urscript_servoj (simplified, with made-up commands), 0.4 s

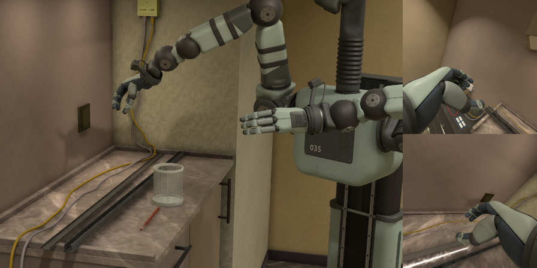R joints 165 -8 -44 120 13 -15 66, 374 -531 275, 39 -16 -91, -23 -97 7, 38, tips 13 14 104, 20 65 105, 5 65 105, -9 34 56. L joints 136 50 60 135 12 35 17, 475 15 332, 27 -92 -27, -95 -22 -20, 44, tips 12 -11 104, 18 -68 105, 3 -68 105, -10 -69 102. Torso joints 698. Camera 1569 872 609, -72 -66 -22, -68 73 2
right: servoj([2.8875, -0.1318, -0.7737, 2.1007, 0.2186, -0.2654, 1.1507])
right: rq_move(134)
right: set_thumb([0.013, 0.014, 0.104])
right: set_index([0.020, 0.065, 0.105])
right: set_middle([0.005, 0.065, 0.105])
right: set_ring([-0.009, 0.034, 0.056])
left: servoj([2.3738, 0.8767, 1.0427, 2.3592, 0.2097, 0.6196, 0.2895])
left: rq_move(116)
left: set_thumb([0.012, -0.011, 0.104])
left: set_index([0.018, -0.068, 0.105])
left: set_middle([0.003, -0.068, 0.105])
left: set_ring([-0.010, -0.069, 0.102])
set_torso([0.698])

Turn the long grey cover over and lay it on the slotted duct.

right: servoj([2.7424, -0.0540, -0.9162, 2.1026, -0.0207, -0.1187, 0.8935])
right: rq_move(129)
right: set_thumb([0.013, 0.013, 0.105])
right: set_index([0.020, 0.066, 0.106])
left: servoj([2.3775, 0.8300, 1.0587, 2.4046, 0.1512, 0.7119, 0.0155])
left: rq_move(115)
left: set_ring([-0.010, -0.068, 0.102])
